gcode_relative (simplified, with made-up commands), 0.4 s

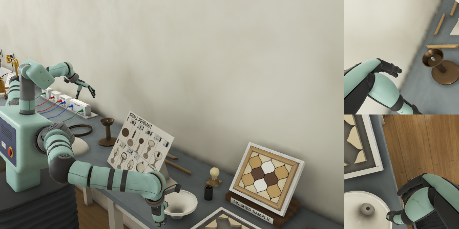R 243 -688 101, 73 42 -53, -46 -27 -85, 36, tips 13 15 105, 17 63 106, 4 64 105. L 481 279 272, 0 0 -100, -91 42 0, 81, tips 13 11 103, 18 -89 104, 3 -90 105. Base. Camera -412 -1411 845, 65 68 -35, 72 -69 0

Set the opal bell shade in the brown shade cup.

T1 G91 G1 X8.3 Y0.1 Z-9.5 A0.0 B0.0 C0.0 S36.3
